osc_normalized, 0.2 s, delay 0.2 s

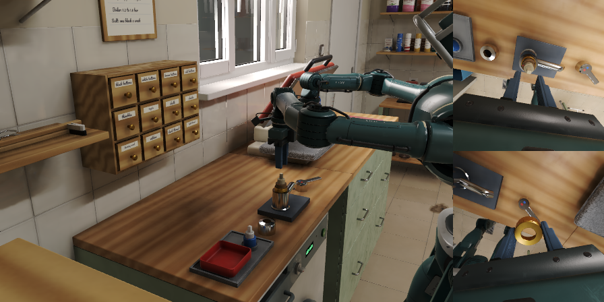R 484 -228 195, 1 0 -100, 50 -87 0, 47. L 512 8 178, 0 -1 -100, -12 -99 1, 30. Base. Camera 177 1167 608, 39 -87 -31, -91 -41 -2

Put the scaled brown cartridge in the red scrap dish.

[0.000, 0.000, 0.000, 0.000, 0.000, 0.000, 0.31, 0.000, 0.000, 0.000, 0.000, 0.000, 0.000, 0.45, 0.000, 0.000, 0.000]
